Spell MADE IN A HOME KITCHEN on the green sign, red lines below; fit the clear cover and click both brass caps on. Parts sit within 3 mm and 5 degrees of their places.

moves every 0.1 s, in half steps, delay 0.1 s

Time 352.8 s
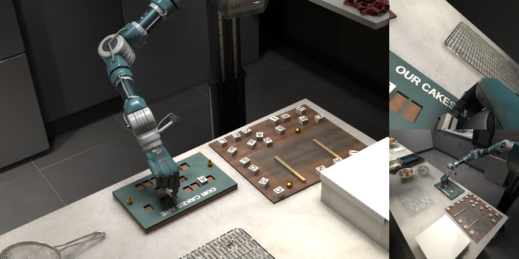C534 R459805609500600499554499416013t515526624i515564626m507545562r490543556l478542551e420736704

R502512502
R502512502
R502510502
R501510504
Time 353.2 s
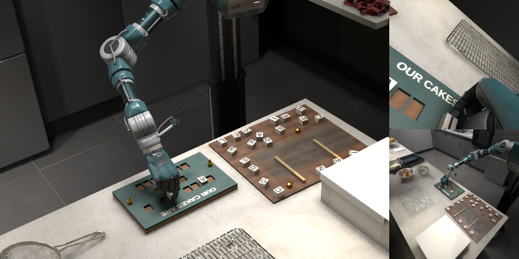C534 R459808609501600499554499416013t515526624i515564626m507545562r490543556l478542551e421737704

hold
hold
hold
Rt501507498i501493498
R502498502t500499500i500499500
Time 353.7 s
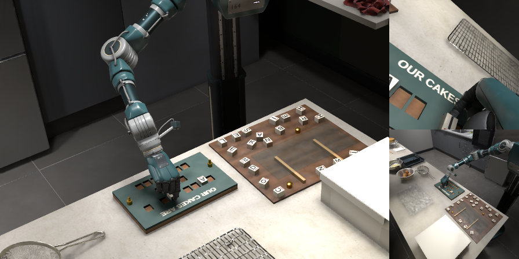C534 R459809609500600499554499416013t515526624i515564626m507545562r490543556l478542551e421738704

Ri500501500
R502496502t500498500i500501500
R501494504t500498500i500502500
R501494504500500500500t500497500i500503500
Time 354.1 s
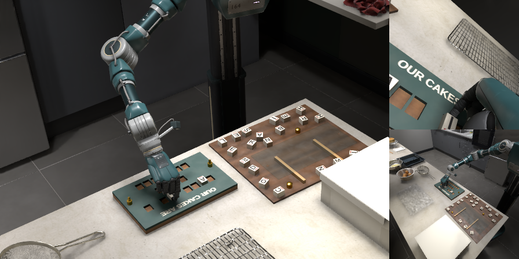C534 R459809609500600500554499416017t515524624i515566626m507545562r490543556l478542551e421737704

R502494502t500493500i500509500m500499504r500498504l501498502
R502494502t500496500m500498507r500499504l501498503
R502486502i500505500m500498508r500498507l500498505
R503472506m499500506l500499504
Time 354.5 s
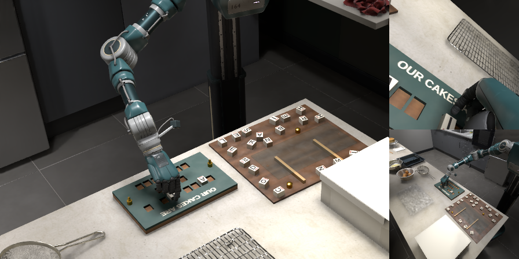C534 R459808609501600500554499416025t515519624i515573626m507544566r490542559l479540553e421737704

R510448514500502500500m499501505r500500503e479468503
R523432525500504500500r500500502l501500502
R544440547500510500500r500500502
R565464570502516500500m500500501l500500502
